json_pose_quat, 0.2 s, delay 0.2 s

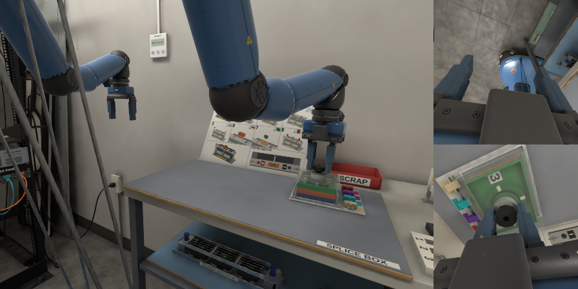R 456 -447 91, 0 0 -100, 31 95 0, 34. L 568 308 178, 0 0 -100, 0 -100 0, 94. Base. Camera -188 -376 261, 93 32 -20, 33 -94 3
{"right": {"position": [0.456, -0.447, 0.091], "rotation": [0.000, -0.155, -0.988, -0.001], "gripper": 0.034}, "left": {"position": [0.568, 0.308, 0.178], "rotation": [0.000, 1.000, 0.000, 0.000], "gripper": 0.094}, "base": [0.000, 0.000, 0.000]}

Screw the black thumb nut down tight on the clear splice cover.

{"right": {"position": [0.456, -0.446, 0.088], "rotation": [0.001, -0.058, -0.998, -0.001], "gripper": 0.044}}
